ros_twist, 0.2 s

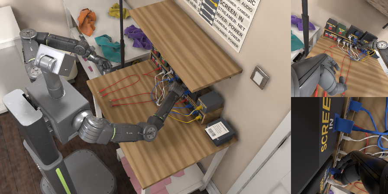R 723 -146 117, 69 73 -5, -3 -4 -100, 8, tips 12 29 104, 19 49 105, 6 49 105, -8 36 47, -18 35 43. L 430 123 193, -22 -86 -47, -91 1 41, 10, tips 15 -23 91, 15 -55 91, 6 -37 63, -8 -34 55, -18 -33 50. Base. Camera -246 -806 1395, 46 42 -78, 71 -70 4

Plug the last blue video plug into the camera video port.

right_twist: {linear: {x: 0.004, y: -0.002, z: 0.002}, angular: {x: 0.00, y: 0.00, z: 0.00}}
right_gripper: {position: 0.000}
right_thumb: {thumb_x: -0.001, thumb_y: 0.008, thumb_z: -0.001}
right_index: {index_x: 0.000, index_y: 0.000, index_z: 0.000}
right_middle: {middle_x: -0.002, middle_y: -0.005, middle_z: -0.002}
right_ring: {ring_x: 0.000, ring_y: 0.000, ring_z: 0.000}
right_little: {little_x: 0.000, little_y: 0.000, little_z: 0.000}
left_twist: {linear: {x: 0.000, y: 0.000, z: 0.000}, angular: {x: 0.00, y: 0.00, z: 0.00}}
left_gripper: {position: 0.010}
left_thumb: {thumb_x: 0.000, thumb_y: 0.000, thumb_z: 0.000}
left_index: {index_x: 0.000, index_y: 0.000, index_z: 0.000}
left_middle: {middle_x: 0.000, middle_y: 0.000, middle_z: 0.000}
left_ring: {ring_x: 0.000, ring_y: 0.000, ring_z: 0.000}
left_little: {little_x: 0.000, little_y: 0.000, little_z: 0.000}
cmd_vel: {linear: {x: 0.000, y: 0.000}, angular: {z: 0.00}}
